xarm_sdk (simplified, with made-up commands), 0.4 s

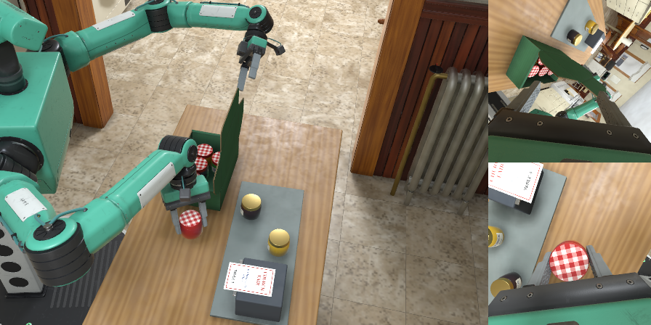R 511 -310 127, 11 -30 -95, -95 -31 -1, 57. L 674 137 237, -24 -85 -48, 27 -53 80, 98. Base. Camera 568 -1121 1172, 6 70 -71, 100 -6 3
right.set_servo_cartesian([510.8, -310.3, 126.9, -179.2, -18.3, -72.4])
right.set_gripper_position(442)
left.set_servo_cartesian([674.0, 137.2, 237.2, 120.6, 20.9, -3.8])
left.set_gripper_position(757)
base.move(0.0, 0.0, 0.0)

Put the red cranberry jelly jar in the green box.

right.set_servo_cartesian([530.8, -195.7, 126.2, -179.7, -18.4, -49.3])
right.set_gripper_position(311)
left.set_servo_cartesian([674.7, 137.8, 236.8, 120.5, 20.9, -3.8])
